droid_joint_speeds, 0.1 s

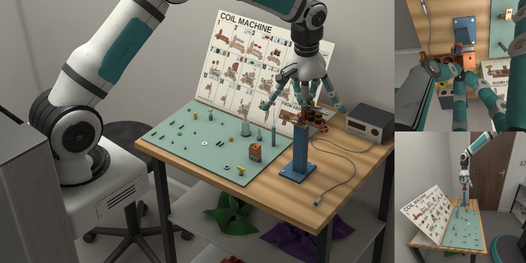R joints 11 42 83 0 55 -47, 671 -120 234, 1 0 -100, 81 59 1, 6, tips 0 -11 145, 98 -32 141, 7 8 146, -7 8 146, -95 -31 143. Torso joints 789. Base. Camera -444 -944 1162, 54 60 -59, 71 -70 -6

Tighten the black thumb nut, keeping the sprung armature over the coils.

[0.00, 0.03, -0.01, 0.00, -0.03, 0.00, 0.90, 0.000, 0.000, 0.000, 0.000, 0.000, 0.000, 0.000, 0.000, 0.000, 0.000, 0.000, 0.000, 0.000, 0.000, 0.000, 0.000, 0.000, 0.000, 0.00]
